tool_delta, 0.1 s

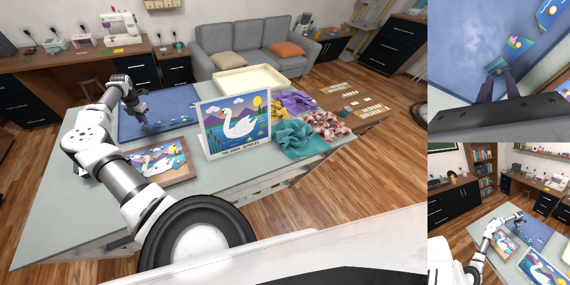R -385 550 559, 0 100 0, 95 0 -32, 25. Base. Camera 612, 0 80 60, 100 0 0

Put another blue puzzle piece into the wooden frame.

R500501506 B500500500
